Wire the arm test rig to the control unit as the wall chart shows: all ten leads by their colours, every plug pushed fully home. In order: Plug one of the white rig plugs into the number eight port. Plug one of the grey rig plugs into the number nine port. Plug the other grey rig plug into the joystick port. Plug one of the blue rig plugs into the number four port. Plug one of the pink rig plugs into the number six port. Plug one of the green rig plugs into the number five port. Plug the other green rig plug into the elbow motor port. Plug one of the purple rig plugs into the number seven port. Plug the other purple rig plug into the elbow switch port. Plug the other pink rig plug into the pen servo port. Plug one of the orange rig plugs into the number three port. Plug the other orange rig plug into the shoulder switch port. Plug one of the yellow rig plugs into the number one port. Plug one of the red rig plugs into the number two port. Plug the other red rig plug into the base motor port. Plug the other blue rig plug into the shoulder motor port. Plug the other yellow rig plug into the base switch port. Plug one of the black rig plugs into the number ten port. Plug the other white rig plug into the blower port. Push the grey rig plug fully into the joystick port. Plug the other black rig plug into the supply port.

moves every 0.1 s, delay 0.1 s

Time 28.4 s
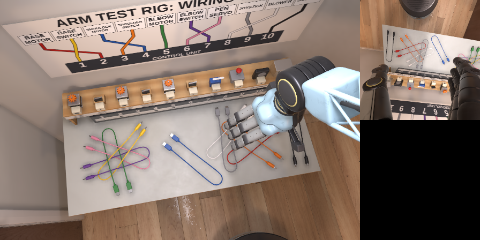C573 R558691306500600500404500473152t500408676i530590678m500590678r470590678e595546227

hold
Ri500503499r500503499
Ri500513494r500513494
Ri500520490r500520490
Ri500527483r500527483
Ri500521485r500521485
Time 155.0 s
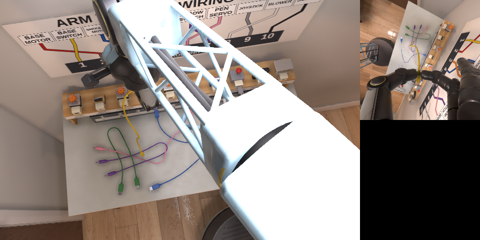C573 R476655319490599500450495586005t500483659i530598675m500511659r470598676e540544227

hold
hold
hold
hold
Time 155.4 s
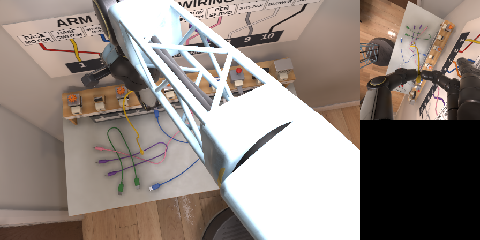C573 R476655319490599500450495586005t500483659i530598675m500511659r470598676e540544227

hold
hold
hold
hold
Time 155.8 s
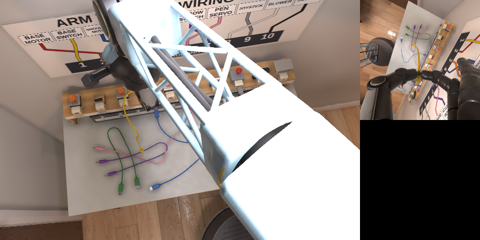C573 R476655319490599500450495586005t500483659i530598675m500511659r470598676e540544227

hold
hold
hold
hold
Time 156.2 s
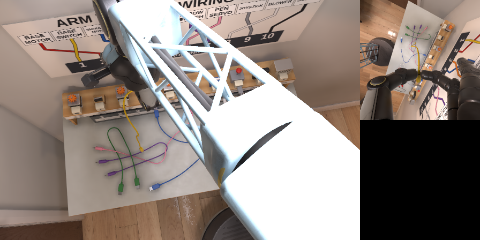C573 R476655319490599500450495586005t500483659i530598675m500511659r470598676e540544227

hold
hold
hold
hold
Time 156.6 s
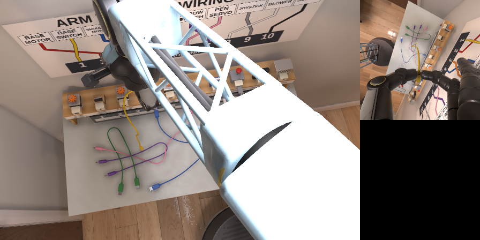C573 R476655319490599500450495586005t500483659i530598675m500511659r470598676e540544227

hold
hold
hold
hold
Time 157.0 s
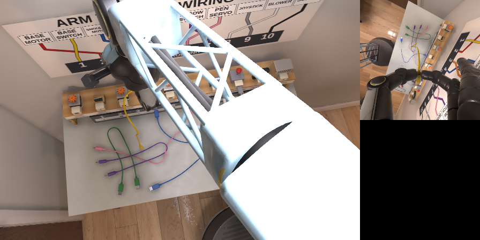C573 R476655319490599500450495586005t500483659i530598675m500511659r470598676e540544227

hold
hold
hold
hold
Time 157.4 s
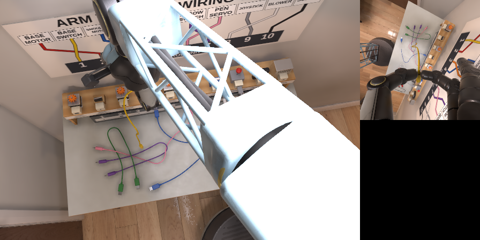C573 R476655319490599500450495586005t500483659i530598675m500511659r470598676e540544227

hold
hold
hold
hold
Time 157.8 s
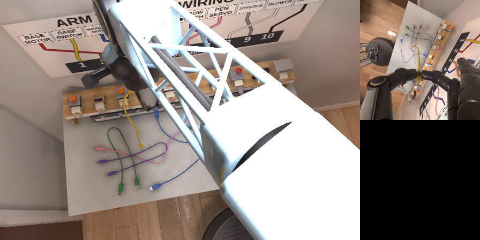C573 R476655319490599500450495586005t500483659i530598675m500511659r470598676e540544227

hold
hold
hold
hold
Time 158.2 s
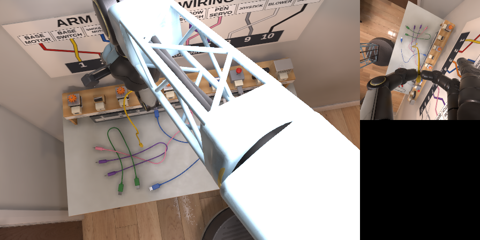C573 R476655319490599500450495586005t500483659i530598675m500511659r470598676e540544227

hold
hold
hold
R494500494500504500500
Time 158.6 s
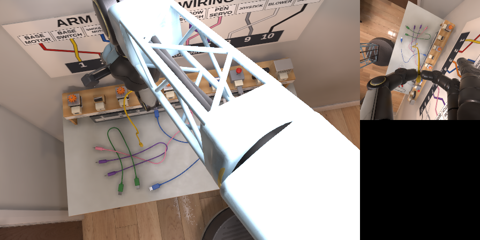C573 R476655319490599500450495586005t500483659i530598675m500511659r470598676e540544227

R485501485500509500500
R476503475501515499500
R469504469501519499500
R464505464501522499500
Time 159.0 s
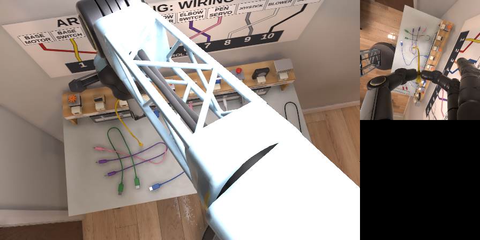C573 R470656313491600502462495592005t500483659i530598675m500511659r470598676e537544223

R462505462500524498500e476512470
R461505461500524498500e474515469
R459505460501524499500
R460505461500524499500
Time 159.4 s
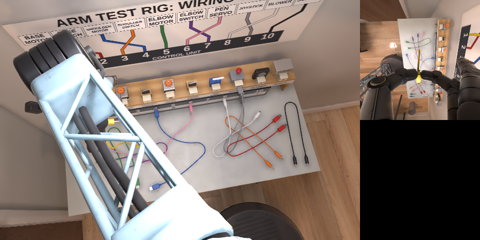C573 R453658297494600505496495600005t500483659i530598675m500511659r470598676e528549211

R461505461500524499500
R461506462500525499500
R461506461499525499500e474525475
R461505461499524499500
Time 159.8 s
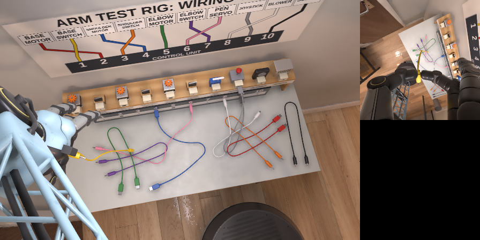C573 R436660280498600507533494594005t500483659i530598675m500511659r470598676e517557200

R461505462499524499500
R464505465499522499500
R469504470499519500500
R477503477499515500500
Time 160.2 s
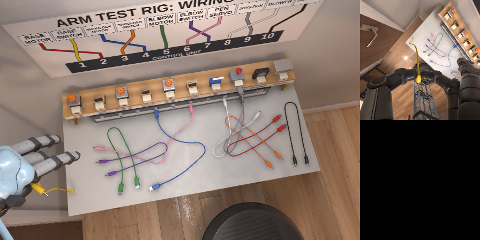C573 R419662263503600505564494576005t500483659i530598675m500511659r470598676e507569191

R485502485499510500500
R493501493500505500500
hold
R501499500499500501500
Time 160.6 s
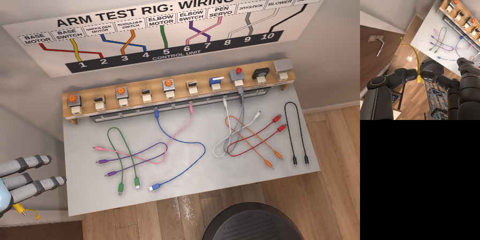C573 R411664256505600504576494564005t500483659i530598675m500511659r470598676e502575189

hold
hold
hold
hold
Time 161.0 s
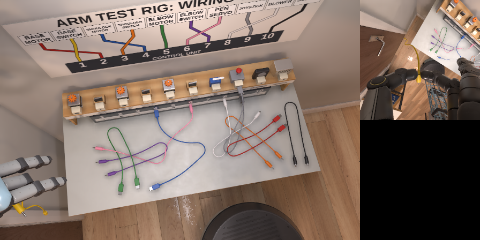C573 R411664256504600503576495564005t500483659i530598675m500511659r470598676e503574189

hold
hold
hold
hold
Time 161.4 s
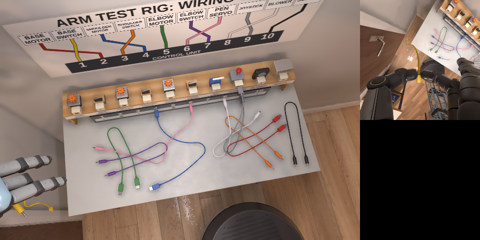C573 R411664256504600503576495565005t500483659i530598675m500511659r470598676e503574189

hold
hold
hold
hold
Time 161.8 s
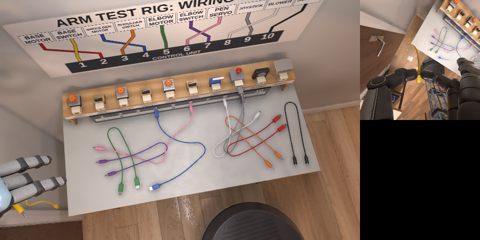C573 R411664256504600503576495565005t500483659i530598675m500511659r470598676e503574189

hold
hold
hold
hold
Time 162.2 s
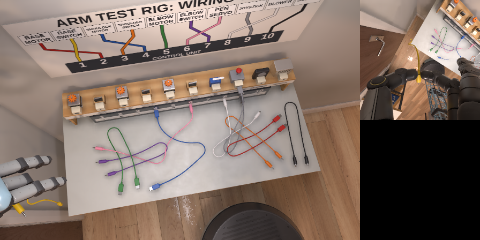C573 R411664256504600503576495565005t500483659i530598675m500511659r470598676e503574189

hold
hold
hold
hold
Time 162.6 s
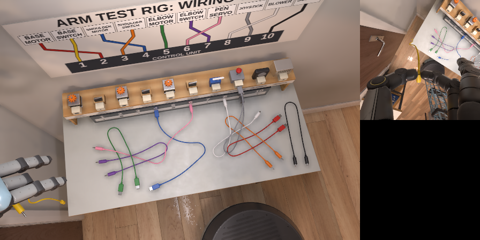C573 R411664256504600503576495565005t500483659i530598675m500511659r470598676e503574189

hold
hold
hold
hold
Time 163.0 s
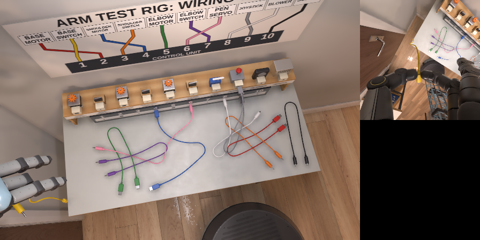C573 R411664256504600503576495565005t500483659i530598675m500511659r470598676e503574189

hold
hold
hold
hold
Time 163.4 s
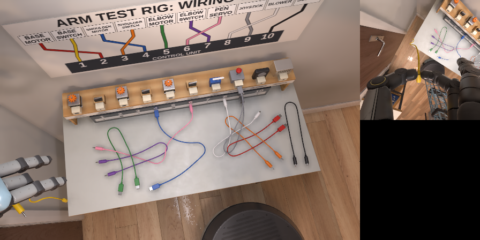C573 R411664256504600503576495565005t500483659i530598675m500511659r470598676e503574189

hold
hold
hold
hold
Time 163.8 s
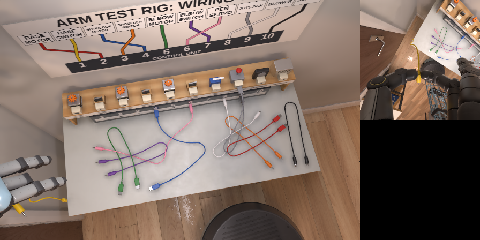C573 R411664256504600503576495565005t500483659i530598675m500511659r470598676e503574189

hold
hold
hold
hold
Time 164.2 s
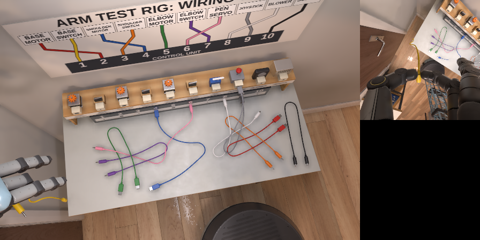C573 R411664256504600503576495565005t500483659i530598675m500511659r470598676e503574189

hold
hold
hold
hold
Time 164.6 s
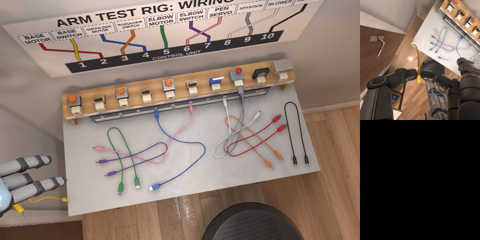C573 R411664256504600503576495565005t500483659i530598675m500511659r470598676e503574189

hold
hold
hold
hold
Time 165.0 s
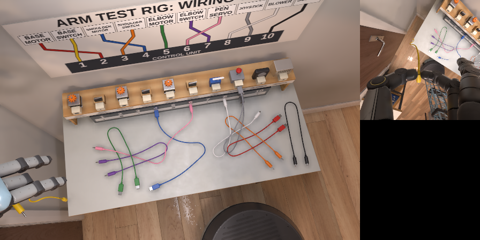C573 R411664256504600503576495565005t500483659i530598675m500511659r470598676e503574189

hold
hold
hold
hold
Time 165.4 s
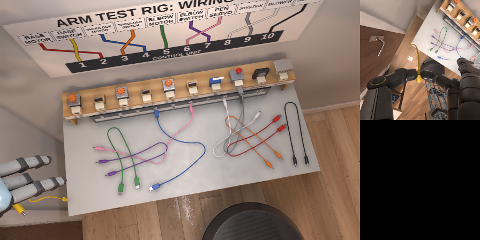C573 R411664256504600503576495565005t500483659i530598675m500511659r470598676e503574189

hold
hold
hold
hold
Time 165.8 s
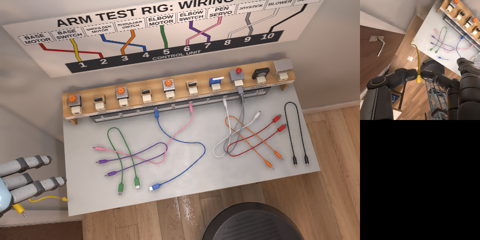C573 R411664256504600503576495565005t500483659i530598675m500511659r470598676e503574189

R503500500
R505500500
R507500500500501500500
R507501501
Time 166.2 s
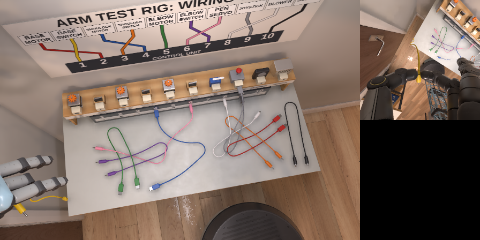C573 R412664256504600503576495565005t500483659i530598675m500511659r470598676e503574189

R507502501
R506501500500501500500
R506501500e501500494
R507501500e501499494
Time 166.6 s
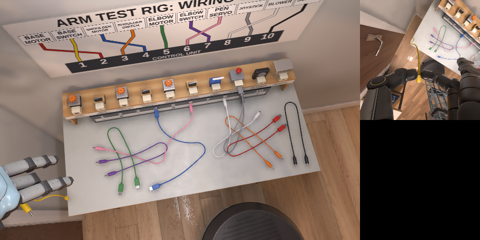C573 R415664256504600503577495563005t500483659i530598675m500511659r470598676e504572188

R507501500501501500500e503497497
R507501501e503497498
R507502501
R506502500
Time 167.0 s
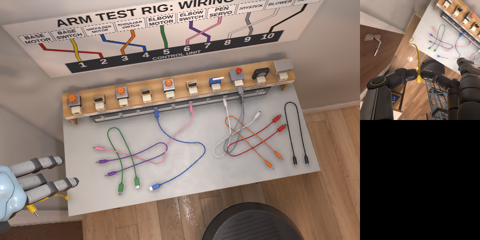C573 R418665256504600504578495562005t500483659i530598675m500511659r470598676e506571186

R505504500500501499500
R504506501
R502507501
R501508500
